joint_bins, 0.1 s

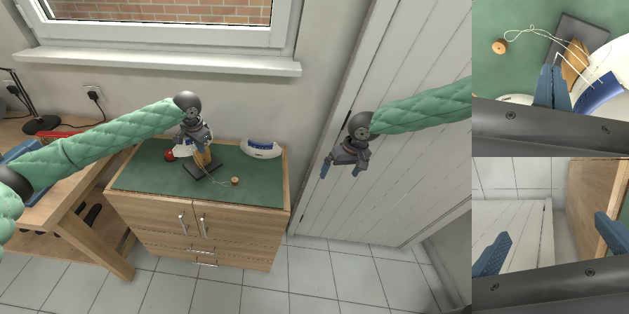R joints -44 125 14 124 93 -47 51, 589 -420 166, 0 0 -100, 0 100 0, 110. L joints 64 37 -70 110 67 -93 21, 737 74 189, 11 -8 -99, 73 69 2, 0. Torso joints 763. Base. Camera 145 -10 725, 71 -6 -70, -9 -100 0

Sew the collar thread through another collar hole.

128 128 128 128 128 128 128 255 126 126 130 128 122 124 161 0 128 128 128 128
